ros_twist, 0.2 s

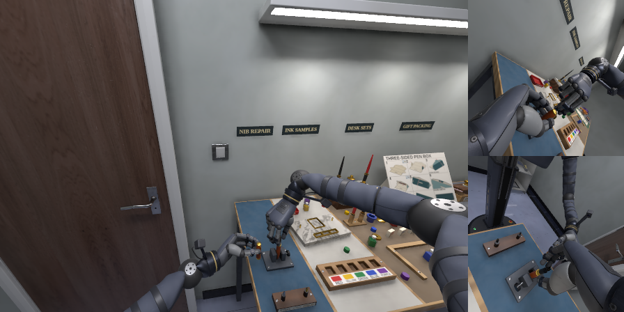R 532 -254 113, -1 -1 -100, -42 91 -1, 20, tips 16 29 124, 24 64 125, 7 65 125, -10 41 63, -22 39 56. L 519 -163 106, -29 -96 -5, -96 29 0, 12, tips 15 -32 125, 22 -58 125, 4 -59 125, -13 -58 121, -27 -55 109. Base. Camera 142 -17 593, 92 -17 -36, -18 -98 0

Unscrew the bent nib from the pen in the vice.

right_twist: {linear: {x: -0.003, y: -0.001, z: -0.004}, angular: {x: 0.01, y: -0.04, z: -2.13}}
right_gripper: {position: 0.020}
right_thumb: {thumb_x: 0.000, thumb_y: 0.000, thumb_z: 0.000}
right_index: {index_x: 0.000, index_y: 0.000, index_z: 0.000}
right_middle: {middle_x: 0.000, middle_y: 0.000, middle_z: 0.000}
right_ring: {ring_x: 0.000, ring_y: 0.001, ring_z: 0.007}
right_little: {little_x: 0.000, little_y: 0.000, little_z: 0.000}
left_twist: {linear: {x: 0.000, y: 0.000, z: 0.000}, angular: {x: 0.00, y: 0.00, z: 0.00}}
left_gripper: {position: 0.000}
left_thumb: {thumb_x: 0.000, thumb_y: 0.000, thumb_z: 0.000}
left_index: {index_x: 0.000, index_y: 0.000, index_z: 0.000}
left_middle: {middle_x: 0.000, middle_y: 0.000, middle_z: 0.000}
left_ring: {ring_x: 0.000, ring_y: 0.000, ring_z: 0.000}
left_little: {little_x: 0.000, little_y: 0.000, little_z: 0.000}
cmd_vel: {linear: {x: 0.000, y: 0.000}, angular: {z: 0.00}}
